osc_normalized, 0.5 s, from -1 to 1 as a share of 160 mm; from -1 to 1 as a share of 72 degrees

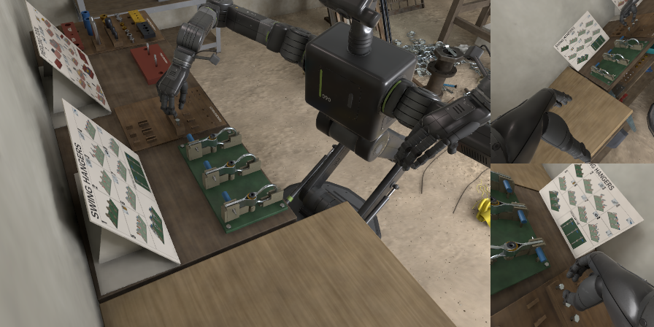R 482 -332 95, 1 -4 -100, 96 27 0, 23, tips 15 28 124, 23 65 125, 6 66 125, -10 40 66, -21 39 59. L 326 365 312, 0 0 -100, -87 49 0, 96, tips 15 12 123, 21 -106 124, 4 -106 125, -13 -107 122, -28 -104 102. Base. Camera 999 546 861, -48 -52 -71, -75 67 2

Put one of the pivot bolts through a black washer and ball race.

[-0.004, -0.006, -0.001, 0.021, 0.005, -0.007, 0.49, 0.000, 0.000, 0.000, 0.000, 0.000, 0.000, 0.000, 0.000, 0.000, 0.000, 0.000, 0.000, 0.000, 0.000, 0.000, -0.001, 0.000, 0.000, 0.000, 0.000, 0.000, -1.00, 0.000, 0.000, 0.000, 0.000, 0.000, 0.000, 0.000, 0.000, 0.000, 0.000, 0.000, 0.000, 0.000, 0.000, 0.000, 0.000, 0.000, 0.000]
